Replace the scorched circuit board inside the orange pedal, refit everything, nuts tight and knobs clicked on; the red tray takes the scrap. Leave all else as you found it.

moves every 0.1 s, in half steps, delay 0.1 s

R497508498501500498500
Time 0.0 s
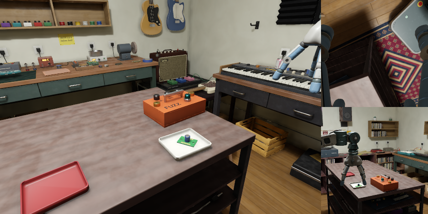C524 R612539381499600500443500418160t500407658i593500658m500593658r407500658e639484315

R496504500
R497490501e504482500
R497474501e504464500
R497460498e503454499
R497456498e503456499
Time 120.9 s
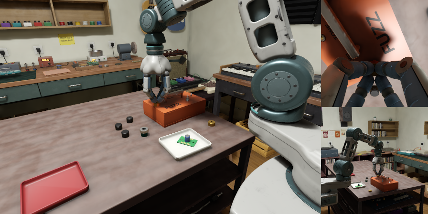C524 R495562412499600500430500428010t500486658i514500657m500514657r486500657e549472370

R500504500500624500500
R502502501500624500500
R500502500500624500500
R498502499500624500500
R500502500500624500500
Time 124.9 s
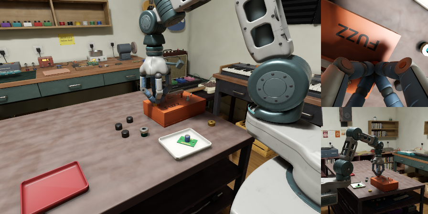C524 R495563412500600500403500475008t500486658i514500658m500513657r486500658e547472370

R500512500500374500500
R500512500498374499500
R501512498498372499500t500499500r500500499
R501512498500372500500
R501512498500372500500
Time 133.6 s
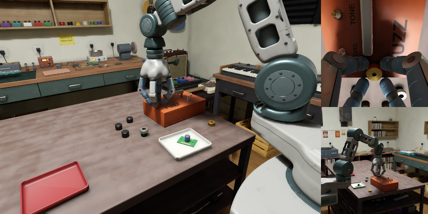C524 R495566412500600500483500401031t500475658i525500658m500525658r475500658e549474372

Rt500505500i494500500m500495500r506500500
Rt500506500i498500500m500495500r501500500
Rt500502499i496500498m500497499r504500498
Rt500504497i491500495m500493496r509500495
Rt500507495i486500493m500488493r514500493
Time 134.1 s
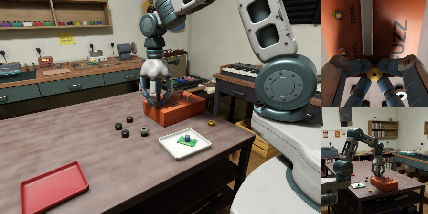C524 R495566412500600500483500401022t500480658i520500658m500521658r479500658e549473372

Rt500508495i486500493m500487493r514500493
Rt500508496m500488494
Rr513500494
hold
Rt500507497
R500502500500498500500
R500500500500484500500
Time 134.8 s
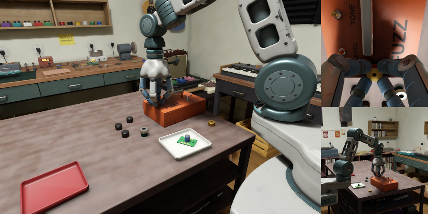C524 R495566412500600500483500401020t500481657i519500658m500520657r480500658e549474372

R500498500500468500500
R501498498500460500500
R501500498500460500500
R500502500500460500500
R500500500500464500500
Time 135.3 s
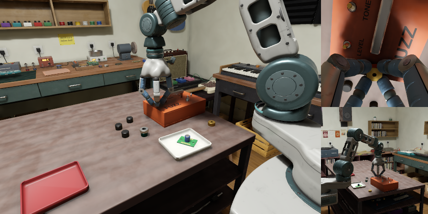C524 R495565412500600500509500400020t500480657i519500658m500520657r480500658e550474372

R500496500500478500500
R500494500500492500500
R500496500
hold
hold
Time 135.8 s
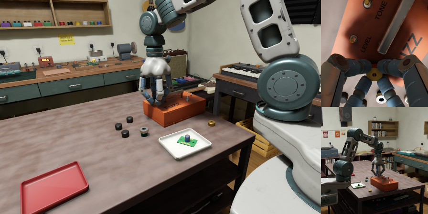C524 R495564412500600500527500404020t500480657i519500658m500520657r480500658e550474372

hold
R497478498500502500500
R489456491500510500500
R463454471500536500500
R436474451500564500500
R421510441499582497500
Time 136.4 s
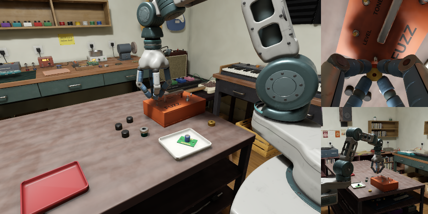C524 R492557409499600500515500401020t500480657i519500658m500520657r480500658e549473370

R426544445498588499500e441516490
R447574459500580500500e450520498
R470590475500564500500
R486584489500546500500
R495568497500530500500
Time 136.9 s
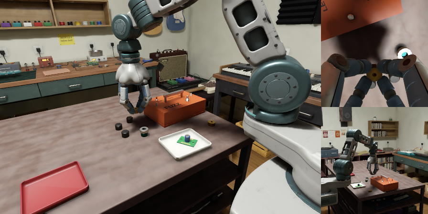C524 R476569397501600500449500414020t500480657i519500658m500520657r480500658e535476367

R500552500501520503500
R503542499501516503500
R502526501
hold
R500502500500500500500
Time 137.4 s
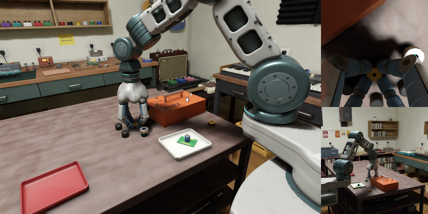C524 R476581397500600500433500426020t500480657i519500658m500520657r480500658e531479369

hold
hold
Rt500503499i493500497m500494497r507500497
Rt500499500i500500499m500499500r501500500
Rt500498500i502500500m500502500r498500500
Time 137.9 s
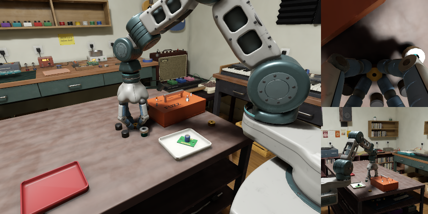C524 R476582397500600500433500426021t500480657i520500658m500520657r480500658e531480369

Rt500497500i503500500m500504500r496500500
hold
Rm500502500
R500500500i502500500
Rt500499500
hold
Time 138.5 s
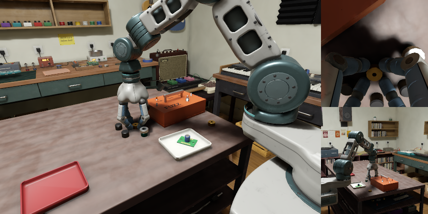C524 R476581397500600500433500426028t500477657i523500658m500524657r476500658e531479369

Rm500501500
R502484501500504500500
R502458501500510500500
R505426503500522500500
R514400511500534500500
R534396529500546500500
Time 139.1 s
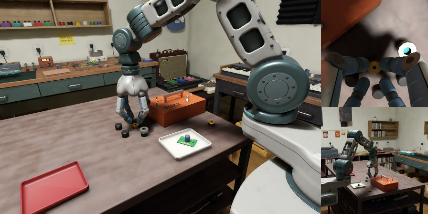C524 R476573397500600500427500431030t500476657i524500658m500525657r476500658e534477367

R561416550498556499500
R583446568498562499500
R596472578499564497500
R599488580501562498500
R598496579500560500500
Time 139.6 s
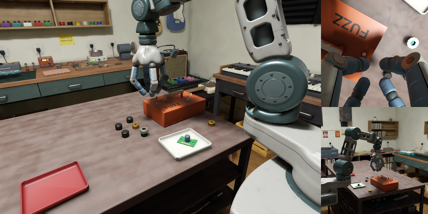C524 R490554408499600500405499469030t500476657i524500658m500525657r476500658e548471368

R587496570500552500500
R566498553501540498500
R539500532501526498500
R515502514
hold
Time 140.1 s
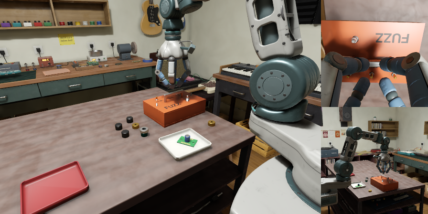C524 R512552426500600500401500516030t500476657i524500658m500525657r476500658e557471372

R500502500
hold
R500506500
R498526499
R498546499
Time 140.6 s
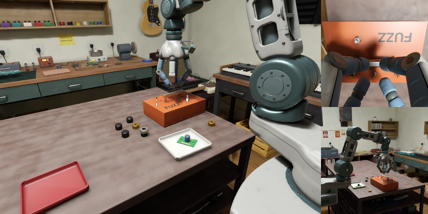C524 R513552427500600500401500517030t500476657i524500658m500525657r476500658e557471372

R500552500
R502544501
R500528500
hold
hold
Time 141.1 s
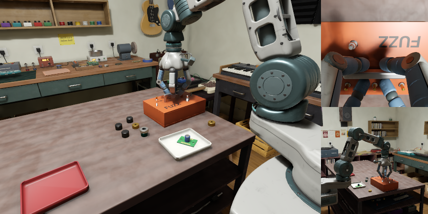C524 R513563427500600500401500517030t500476657i524500658m500525657r476500658e555472374

hold
Rt500504500i494500499m500495500r506500499
hold
Rt500504500m500495500r505500500
Rt500499500i501500500m500495500r499500500
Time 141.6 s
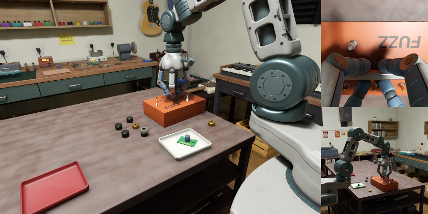C524 R512563426500600500401500517024t500478657i521500658m500522657r479500657e555472374

Rt500506497i489500495m500490495r511500495
Rt500514493i478500488m500480488r522500488
Rt500519489i470500482m500472482r529500482
Rt500518490r527500483
Rt500517491m500474484
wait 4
R500498500
hold
hold
hold
R501466498
